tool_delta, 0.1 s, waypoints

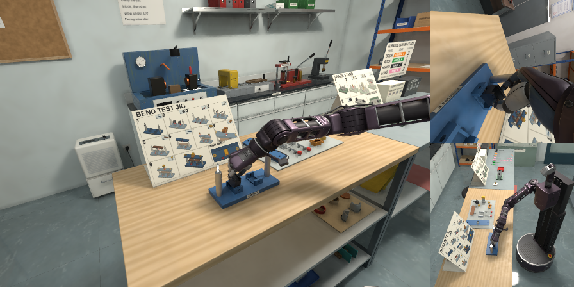R 42 398 578, -25 88 41, -88 -3 -48, 10, tips 14 24 105, 13 56 105, 5 38 53, -8 36 47, -18 35 43. Base. Camera 472, -3 43 90, 100 6 0

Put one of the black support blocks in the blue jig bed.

R501496507491507505490t501514496i501488496m500500500r500499501l500500501 B500500500
